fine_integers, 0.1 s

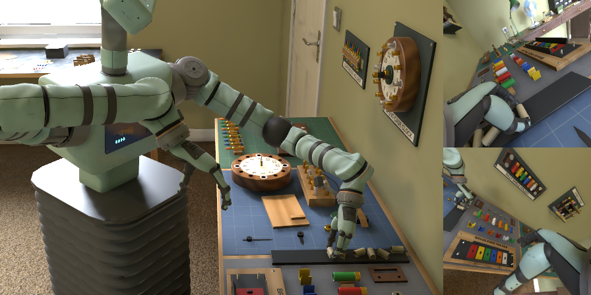R 468 -149 276, 1 0 -100, 99 17 1, 81, tips 13 -10 103, 18 89 104, 3 90 105. L 598 169 23, -23 -20 -95, -67 75 0, 14, tips 13 -20 105, 13 -57 105, 6 -36 62. Base. Camera 1002 -752 753, -57 70 -42, 78 63 -1
46796,-14898,27564,20173,24007,60,8060,1262,-1034,10330,1783,8898,10428,339,8962,10529,59798,16882,2330,10153,-26549,1576,1421,1304,-1991,10456,1272,-5713,10538,564,-3631,6185,0,0,0

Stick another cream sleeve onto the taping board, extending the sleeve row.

46797,-14895,27563,20172,24005,57,8060,1258,-1031,10331,1784,8895,10429,337,8961,10529,59822,16889,2337,10155,-26556,1569,842,1304,-2391,10456,1272,-5213,10538,562,-3632,6196,-9,7,-1
